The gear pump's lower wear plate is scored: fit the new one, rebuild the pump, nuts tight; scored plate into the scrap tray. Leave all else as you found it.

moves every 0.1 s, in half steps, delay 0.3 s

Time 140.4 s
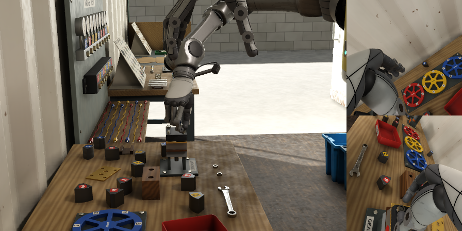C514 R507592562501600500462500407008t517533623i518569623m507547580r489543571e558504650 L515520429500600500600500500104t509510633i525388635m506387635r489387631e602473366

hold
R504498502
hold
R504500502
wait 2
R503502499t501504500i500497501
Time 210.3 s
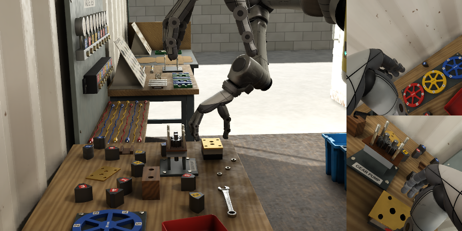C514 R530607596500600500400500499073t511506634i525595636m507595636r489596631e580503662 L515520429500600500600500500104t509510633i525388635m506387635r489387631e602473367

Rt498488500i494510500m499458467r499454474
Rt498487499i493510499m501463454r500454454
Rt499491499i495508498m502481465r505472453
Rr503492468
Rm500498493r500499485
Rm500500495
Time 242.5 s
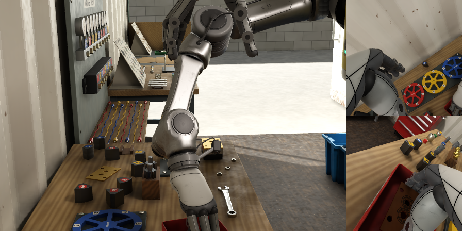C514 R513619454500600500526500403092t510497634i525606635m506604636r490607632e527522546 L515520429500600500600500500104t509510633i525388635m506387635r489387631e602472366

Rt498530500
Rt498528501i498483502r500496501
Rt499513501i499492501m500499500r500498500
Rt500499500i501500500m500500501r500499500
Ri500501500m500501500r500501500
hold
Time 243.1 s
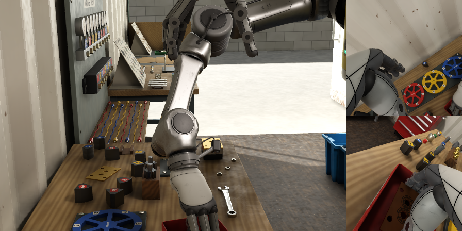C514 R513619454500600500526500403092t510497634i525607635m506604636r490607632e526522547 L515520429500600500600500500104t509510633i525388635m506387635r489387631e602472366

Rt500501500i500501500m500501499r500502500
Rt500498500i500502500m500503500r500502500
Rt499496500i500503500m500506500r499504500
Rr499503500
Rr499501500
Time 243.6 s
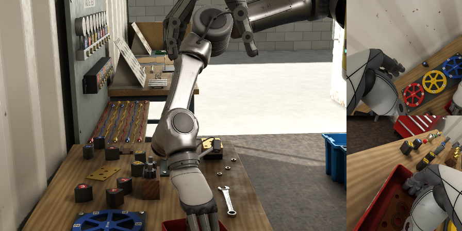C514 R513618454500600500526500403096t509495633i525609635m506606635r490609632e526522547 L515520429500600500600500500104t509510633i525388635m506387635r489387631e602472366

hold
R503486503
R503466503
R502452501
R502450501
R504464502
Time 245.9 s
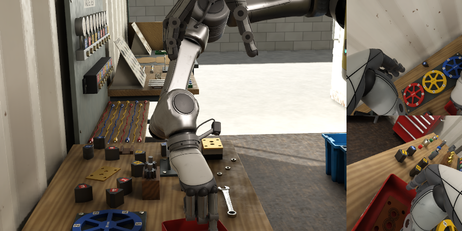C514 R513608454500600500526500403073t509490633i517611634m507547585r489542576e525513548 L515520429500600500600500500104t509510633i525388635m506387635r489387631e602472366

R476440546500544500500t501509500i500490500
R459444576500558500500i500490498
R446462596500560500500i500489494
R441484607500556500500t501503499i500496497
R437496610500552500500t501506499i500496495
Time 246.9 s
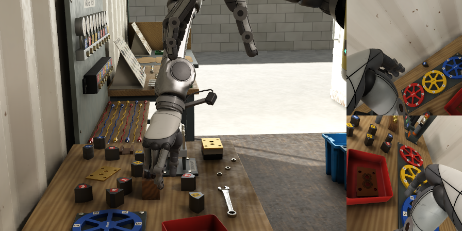C514 R494596485501600499457500410043t512508633i516587629m507547580r489543572e522486570 L515520429500600500600500500104t509510633i525388635m506387635r489387631e602472366

R438498608501552503500t500506497i500497500m500500499r500500499
R438500608501552503500t500500498i500501500m500500499r500500501e505494539
R438498608502552501500t500499500i500499500e506504548
R438498608502552501500t500503499i501497499m500500499r500500499e505516554
R438500608502552501500t500500498i500502500m500500501r499500500e506526557
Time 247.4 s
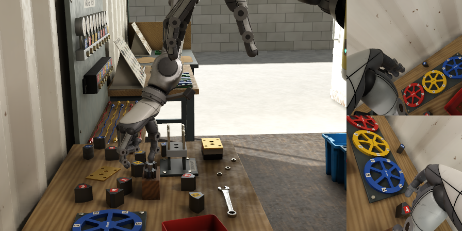C514 R478596514500600499421500439035t513515629i516586629m507547580r489543571e523480582 L515520429500600500600500500104t509510633i525388635m506387635r489387631e602472366

R436500608502552501500e507536560
R439508607502554501500r500500501e508550558
R441520603501558503500e505574550
R450550585501562503500e500600530
R463572565502560501500e490602493
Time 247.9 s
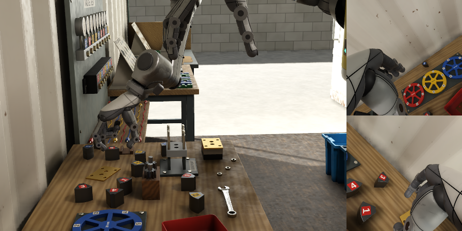C514 R459596545501600500401501487036t513515627i516587628m507547580r489543571e526486601 L515520429500600500600500500104t509510633i525388635m506387635r489387631e602472366

R481574533502546501500e489582469
R493556510501530503500e492558468
R500526500501516503500
hold
R502498501
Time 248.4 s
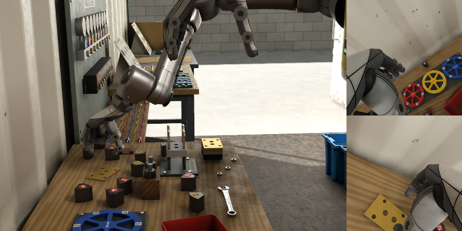C514 R449609562501600500405501532037t513514627i516588628m507547580r489543572e525504603 L515520429500600500600500500104t509510633i525388635m506387635r489387631e602472366

hold
R501502498
R498512490
R494524482
R494532482
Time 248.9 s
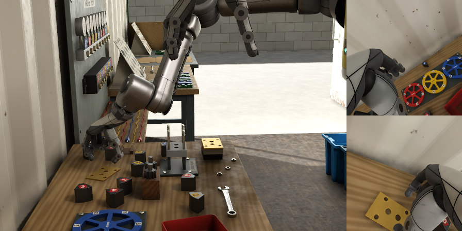C514 R449613562500600500408500539037t513514627i516588628m507547580r489543572e525507601 L515520429500600500600500500104t509510633i525388635m506387635r489387631e602471366

R497536488
R501530494
R503524499
hold
hold
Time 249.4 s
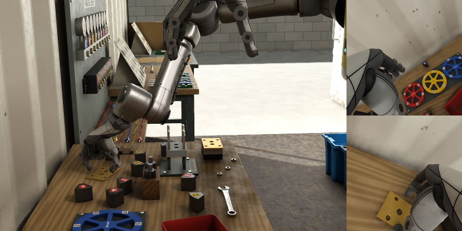C514 R447620558501600501408500539037t513514627i516588628m507547580r489543572e524515596 L515520429500600500600500500104t509510633i525388635m506387635r489387631e602472366

hold
hold
Rt501504496i500496496
Rt501506495i500495495
Rt501505496i500495496
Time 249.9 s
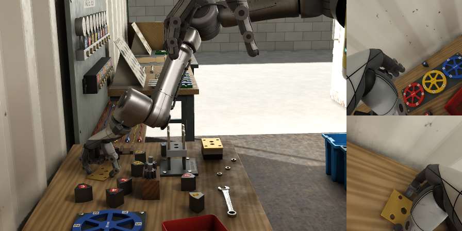C514 R447622558500600501408500539037t513514627i516587628m507547580r489543572e524516595 L515520429500600500600500500104t509510633i525388635m506387635r489387631e602472366

R503500503t499500502i500499501
Rt500503503i501495501m500500498r500500498
Rt500504502i501494499m500500497
Rt500505500i501495499r500500497
Rt500504500m500500498
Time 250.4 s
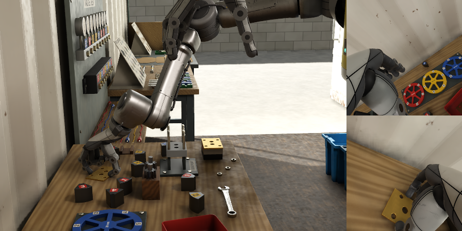C514 R447623558500600501408500539032t514517623i516584624m507547580r489543572e524517595 L515520429500600500600500500104t509510633i525388635m506387635r489387631e602472366

hold
R504500502
hold
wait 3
R503500503
Re499498493
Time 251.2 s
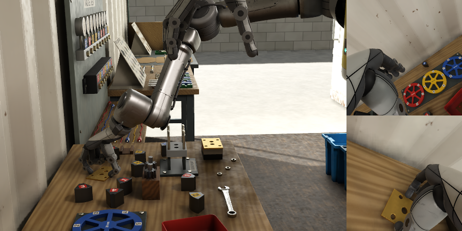C514 R447622558500600500408500539031t514517625i517583625m507547577r489543568e524517595 L515520429500600500600500500104t509510633i525388635m506387635r489387631e602472366

hold
R502498501
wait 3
R503498503
Rt500505499i500495498m500500499r500501499
hold
Rt500507499i500493498m500500499
Rt500508499i501492498m500500499r500500499
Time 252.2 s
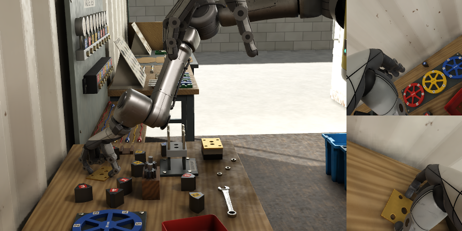C514 R447622558500600500408500539031t514518625i517582625m507547577r489543568e524516595 L515520429500600500600500500104t509510633i525388635m506387635r489387631e602472366

R502498501t500509499i501491498
Rt500510498m500500498r500500499
R502498501499498502500t501511498i502490497r500500499
Rt501511498i502489497r500500498
Rt500512498i502488497m500500499
Rt500513498i501487496
Rt501514498i502486496m500501499r500501499
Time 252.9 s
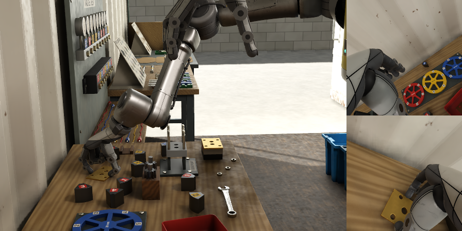C514 R447622558500600500408500538031t514518625i517583624m507547574r489544566e524516595 L515520429500600500600500500104t509510633i525388635m506387635r489387631e602472366

Rt501515497i502485495m500501499
Rt500516497m500500499
Rt501517497i502484495m500500499r500500499
Rt501518496i502483494m500500499
Rt501519496i502482494m500500499
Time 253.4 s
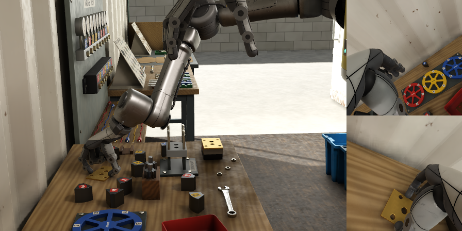C514 R447622558500600500408500538031t514518625i517582624m507548572r489545564e524516595 L515520429500600500600500500104t509510633i525388635m506387635r489387631e602472366

Rt501520496i503481494m500500499r500500499
Rt501520495m500500499r500501499
Rt501521495i503480493m500500499
Rt501522495i502479493m500501498r500501499
Rt501523494i503478492
Rt501524494r500500499
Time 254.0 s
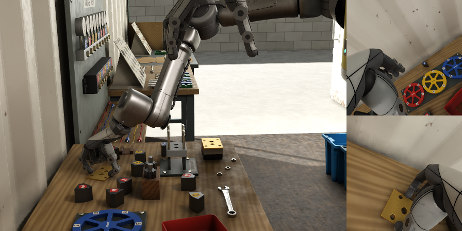C514 R447622558500600500408500538031t514518625i517582624m507548571r489546562e524516595 L515520429500600500600500500104t509510633i525388635m506387635r489387631e602472366

R503496503t502525494i504477492m500500499
R503484503t501525494r500500499
R501464503t501525494
R502436501500496500500t501525493
R506410501500490500500t501525493e501430522
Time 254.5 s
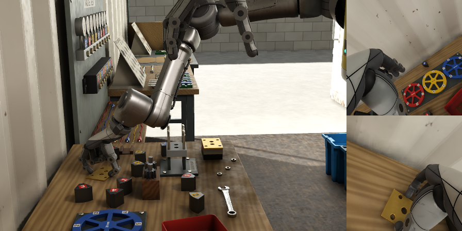C514 R447622558500600500408500538032t514518625i517582624m507549569r489546561e524516596 L515520429500600500600500500104t509510633i525388635m506387635r489387631e602472366

R510390502500484500500t501525493e506410531
R522384505500482500500t502525493e513404536
R555402508500480500500t502525493e525414554
R588424514501478498500t502525493e535428570
R611454519499478497500t502525493e540452574
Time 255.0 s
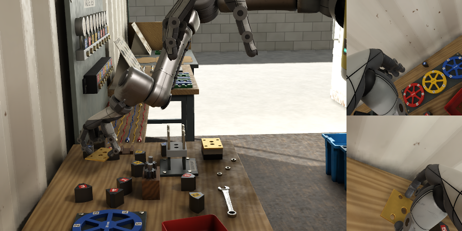C514 R448604558499600500405499532031t514518625i517582624m507549568r489546561e525501602 L515520429500600500600500500104t509510633i525388635m506387635r489387631e602472366

R619474521499478497500t502525493e543468573
R623490522499480497500t502525493e543484568
R624496520499482497500t502525493e542494564
R622500520499484497500t502525493
R616502519501484498500t502525493e546524565
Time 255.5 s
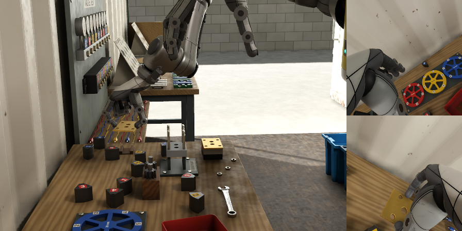C514 R473587562499600500401499512031t514518625i517582624m507549568r489546561e537484623 L515520429500600500600500500104t509510633i525388635m506387635r489387631e602472366

R588508514501488498500t502525493e535528554
R557512509499492497500t502525493
R528510506t502525493
Rt502525493
Rt502525493
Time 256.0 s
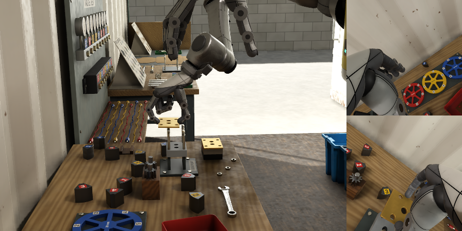C514 R500588566499600500400499499031t514518625i517582624m507549568r489546561e547488638 L515520429500600500600500500104t509510633i525388635m506387635r489387631e602472366

Rt502525493
Rt502525493
Rt502525493
Rt502525493
R503498499t502525493
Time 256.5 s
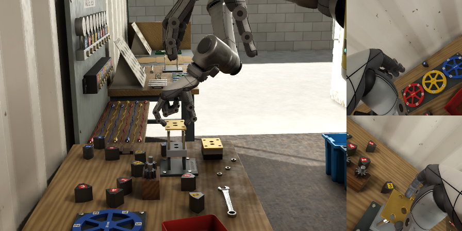C514 R502589566500600499400500498031t514518625i517582624m507549568r489546561e547489638 L515520429500600500600500500104t509510633i525388635m506387635r489387631e602472366

Rt502525493
Rt502525493
Rt502525493
Rt502525493
R504500502t502525494
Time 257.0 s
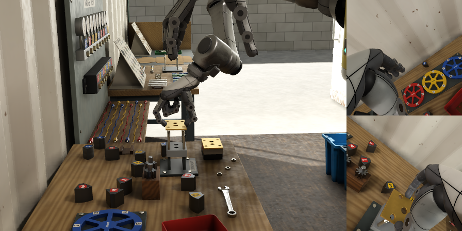C514 R502589566500600499400500498031t514518625i517582624m507549568r489546561e547489638 L515520429500600500600500500104t509510633i525388635m506387635r489387631e602472366

R504504502503502499500t502525494
R502506501503504499500t502525493
R503506499t502525493
R502504501t502525493
R502504501t502525493
R504504502t502525493
R504506502t502525493
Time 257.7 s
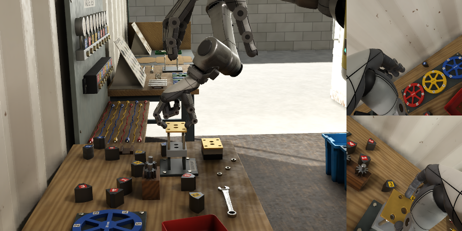C514 R502591566500600500400500500031t514518625i517582624m507549568r489546561e546490637 L515520429500600500600500500104t509510633i525388635m506387635r489387631e602472366

R502508501t502525493
R502510501t502525493
R502508501t502525493
R502508501t502525493
R502510501t502525493
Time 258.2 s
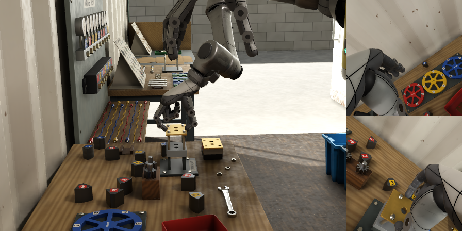C514 R502593566500600500400500500031t514518625i517582624m507549568r489546561e545492637 L515520429500600500600500500104t509510633i525388635m506387635r489387631e602472366

R504510502t502525493
R504508502t502525493
R502508501t502525493
R501510503t502525493
R501510503t503525493e496506498
